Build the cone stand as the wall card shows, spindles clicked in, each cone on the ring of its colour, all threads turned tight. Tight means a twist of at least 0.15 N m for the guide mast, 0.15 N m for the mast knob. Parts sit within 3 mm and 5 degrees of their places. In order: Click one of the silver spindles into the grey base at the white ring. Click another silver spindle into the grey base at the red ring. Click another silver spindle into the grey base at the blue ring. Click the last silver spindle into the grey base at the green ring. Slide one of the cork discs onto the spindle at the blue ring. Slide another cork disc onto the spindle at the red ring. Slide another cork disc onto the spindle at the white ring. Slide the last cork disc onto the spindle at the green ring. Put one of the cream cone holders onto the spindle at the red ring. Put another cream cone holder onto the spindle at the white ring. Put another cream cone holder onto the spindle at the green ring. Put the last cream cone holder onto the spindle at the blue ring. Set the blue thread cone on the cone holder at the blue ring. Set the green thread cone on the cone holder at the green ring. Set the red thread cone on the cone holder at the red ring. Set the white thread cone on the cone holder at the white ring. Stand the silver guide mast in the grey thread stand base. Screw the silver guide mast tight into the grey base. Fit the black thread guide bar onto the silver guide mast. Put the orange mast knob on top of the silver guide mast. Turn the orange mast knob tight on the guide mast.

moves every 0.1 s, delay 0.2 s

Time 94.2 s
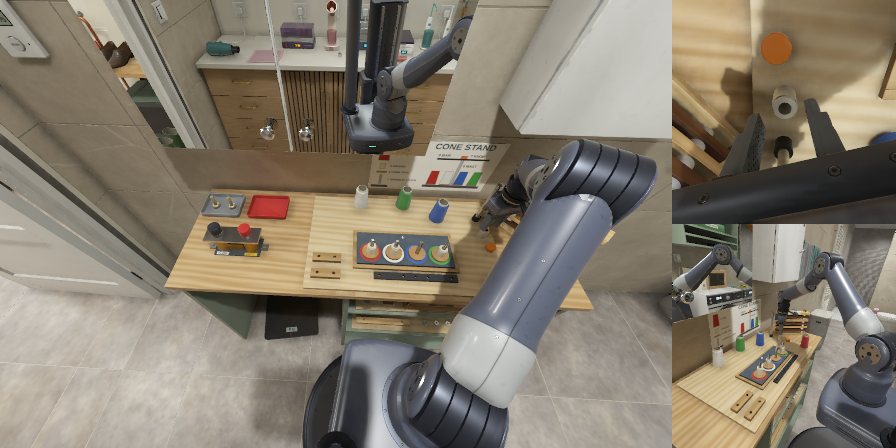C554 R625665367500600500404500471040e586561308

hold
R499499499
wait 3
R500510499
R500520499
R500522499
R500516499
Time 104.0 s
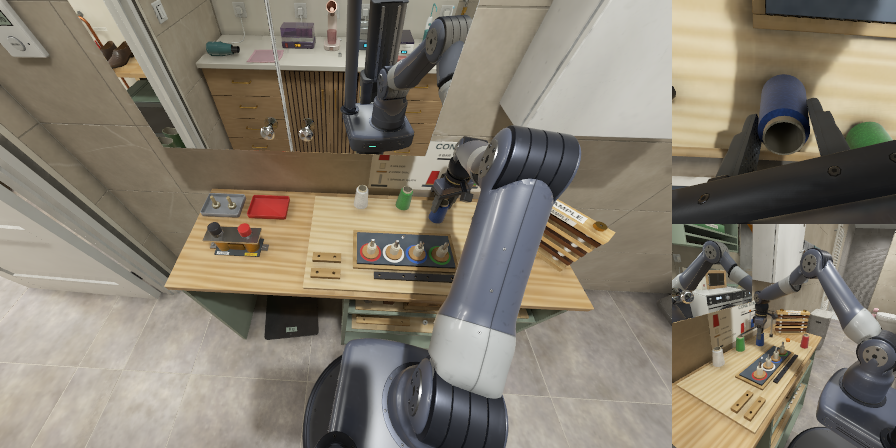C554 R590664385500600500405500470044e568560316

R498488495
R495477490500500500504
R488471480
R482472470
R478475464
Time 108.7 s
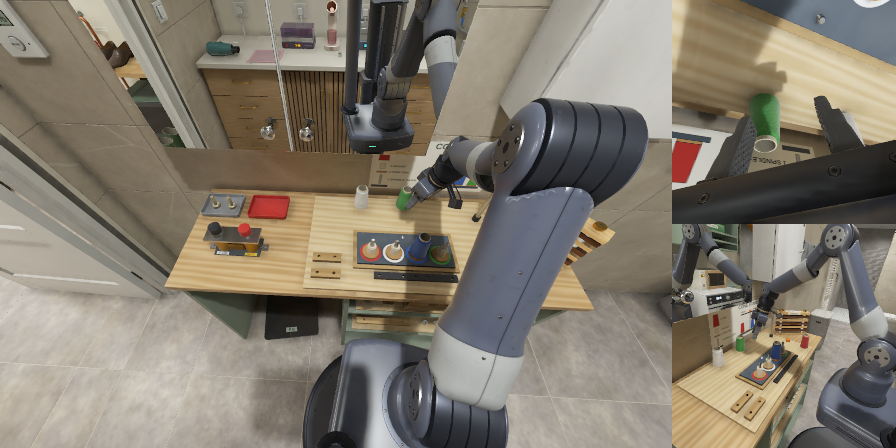C554 R564649382480595525421499439058e558542300

R496502533503492502500
R497501518
hold
hold
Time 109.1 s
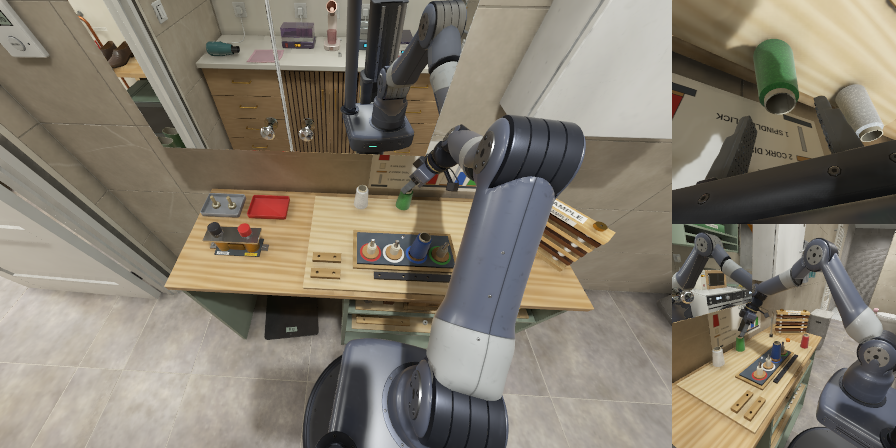C554 R562651400470592527432500427058e562555313

hold
R500505498
R499511498
R499517498
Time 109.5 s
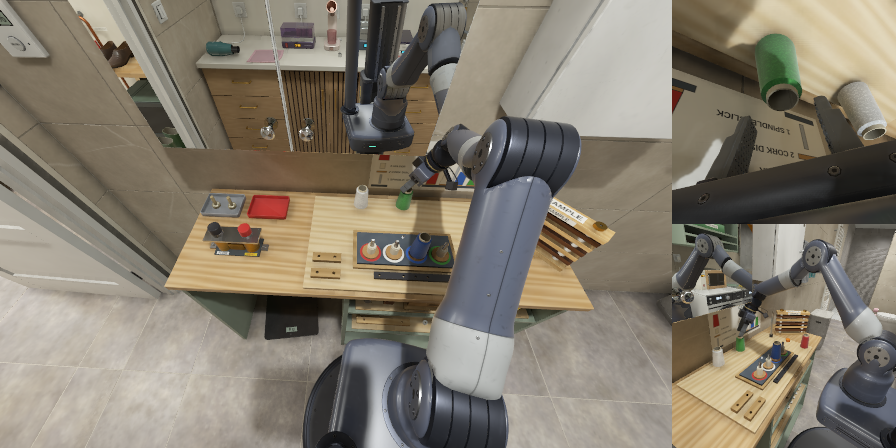C554 R562651401471591528432500427058e562555313

R500519499
R501519499
R500515499
R500510498
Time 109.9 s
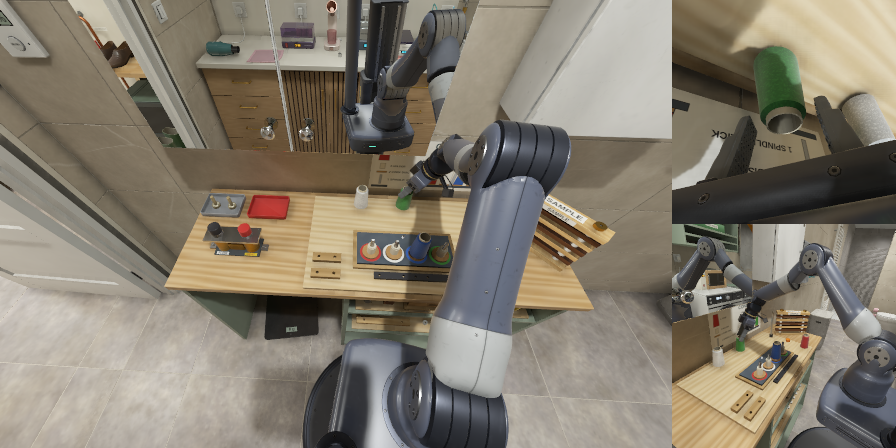C554 R562659400470591528432500427058e563558316

R500505498
hold
hold
R500499500500499500479
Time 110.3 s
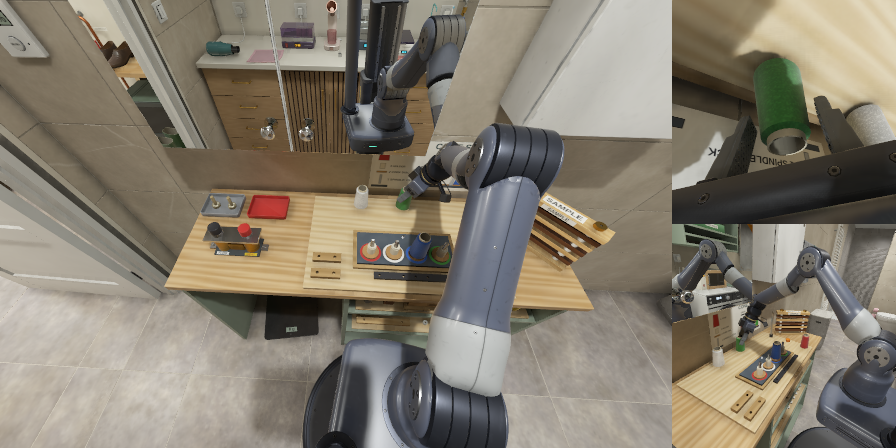C554 R562663400470591528432500427058e563560317

hold
hold
hold
hold
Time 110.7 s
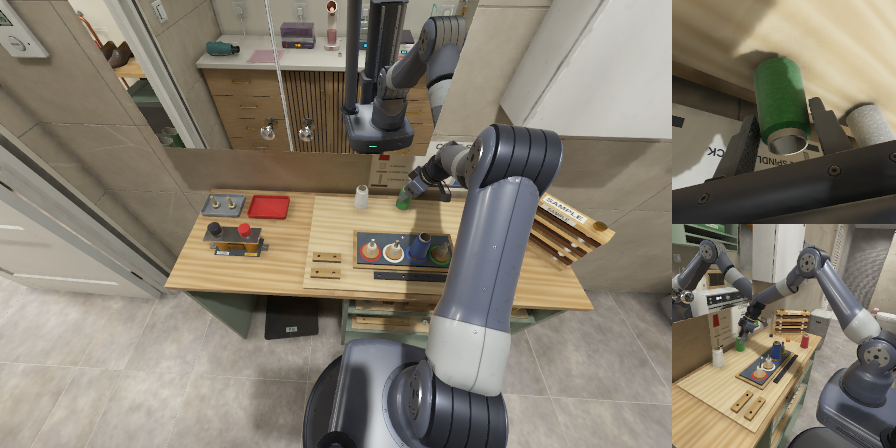C554 R562663400470592527432500426044e563560318

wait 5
R500499498
hold
hold
hold
R502490494500499500500
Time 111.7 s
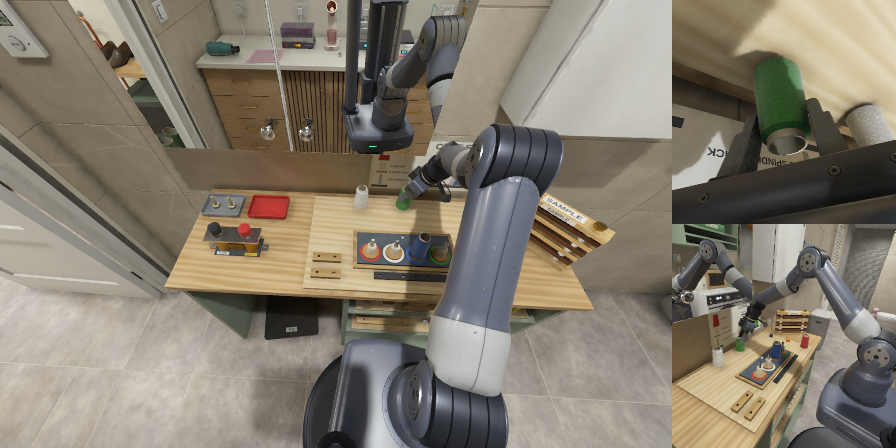C554 R562663400470591527432500426043e563560318

R504480488500497500500
R508475476500492500500
R511476465500488500500
R515477459500484500500
R517479457500481500500
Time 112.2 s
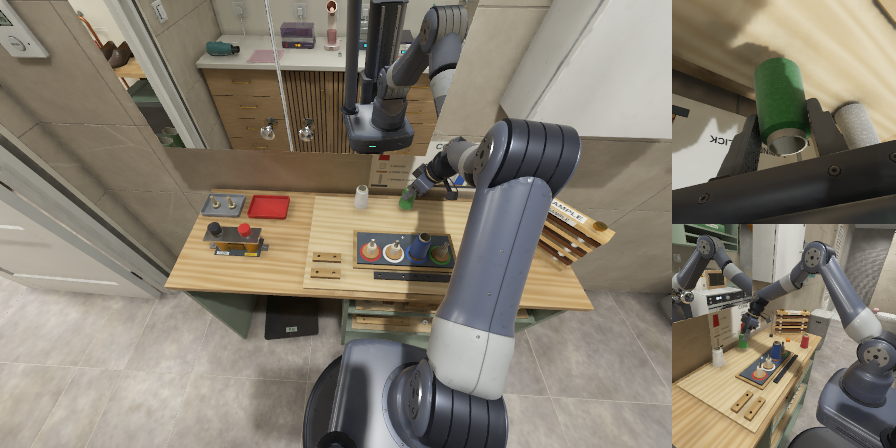C554 R564656393468592525439500421043e564552310

R517480456500479500500
R516480456500479500500
R515480456500480500500
R514480456500481500500
